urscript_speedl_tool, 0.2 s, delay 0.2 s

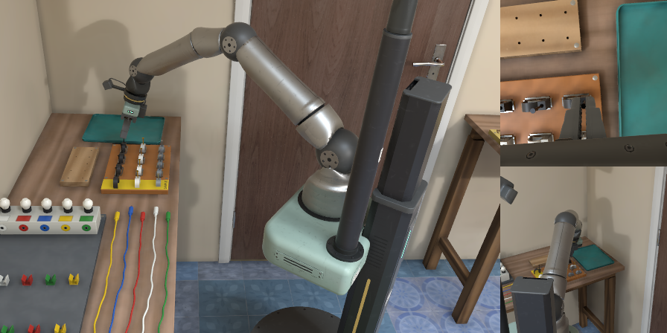R -340 795 1407, -28 96 -6, -10 3 99, 5. Base. Camera 866, 4 53 85, 100 -8 0

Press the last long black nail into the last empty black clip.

speedl(in_tool([0.007, -0.002, -0.013, 0.00, 0.00, 0.00]), a=5)
rq_move(220)
set_base([0.000, 0.000, 0.00])
